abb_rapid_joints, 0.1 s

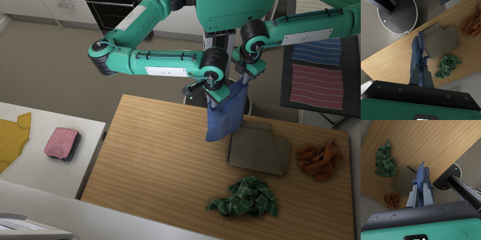R joints 94 40 -81 108 97 -100 -52, 542 -161 1262, 0 0 -100, -85 -52 -1, 12. L joints 105 16 -91 108 104 -89 33, 464 -30 1264, 1 0 -100, 85 52 1, 7. Torso joints 818. Base. Camera 949 -250 1984, -44 -4 -90, 10 99 -9
T_ROB_R: MoveAbsJ [94.5,40.2,-81.1,108.4,96.6,-99.8,-52.2], vmax, fine, tool0;
T_ROB_R: g_MoveTo 11.9;
T_ROB_L: MoveAbsJ [105.1,16.0,-91.2,107.7,104.2,-88.6,32.9], vmax, fine, tool0;
T_ROB_L: g_MoveTo 7.5;
Set_torso [818.2];
Set_base [0.0,0.0,0.0];

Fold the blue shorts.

T_ROB_R: MoveAbsJ [94.6,38.0,-81.1,109.5,97.0,-99.6,-42.5], vmax, fine, tool0;
T_ROB_R: g_MoveTo 6.4;
T_ROB_L: MoveAbsJ [104.3,20.4,-90.5,110.0,103.6,-89.8,24.1], vmax, fine, tool0;
T_ROB_L: g_MoveTo 4.1;
Set_base [0.0,0.1,0.0];
